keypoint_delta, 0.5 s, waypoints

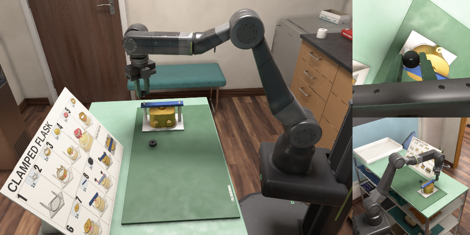R -144 508 927, 0 100 0, 79 0 61, 28. Base. Camera 652, -1 56 83, 100 2 0

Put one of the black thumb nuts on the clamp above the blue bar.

R505505469531500509470500488 B500500500
